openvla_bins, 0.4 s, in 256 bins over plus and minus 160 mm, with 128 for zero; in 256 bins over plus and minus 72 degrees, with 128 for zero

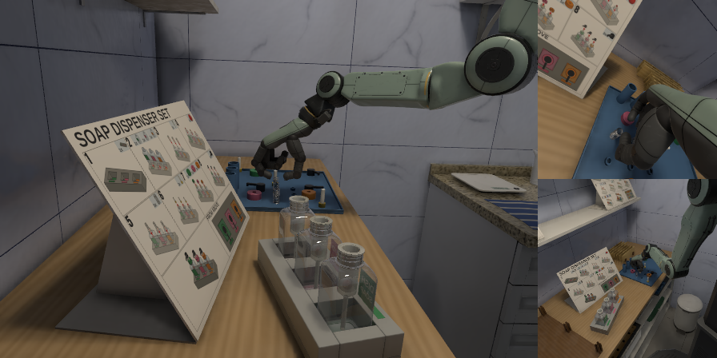R 23 2 973, -4 96 27, -97 -10 21, 15, tips 22 33 129, 23 80 131, 8 53 89, -13 48 79. Base. Camera 341, 4 -96 -28

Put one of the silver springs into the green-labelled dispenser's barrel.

128 137 134 128 128 128 33 128 128 128 128 128 128 128 128 128 128 128 128 128 128 128
